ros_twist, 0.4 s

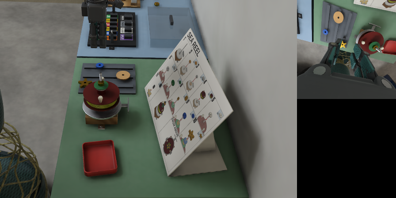R 544 200 231, 0 0 -100, 29 -96 0, 36. Camera 926 -758 881, -15 73 -67, 97 25 6

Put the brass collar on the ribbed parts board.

twist: {linear: {x: 0.080, y: -0.199, z: -0.001}, angular: {x: -0.01, y: 0.00, z: -0.02}}
gripper: {position: 0.032}
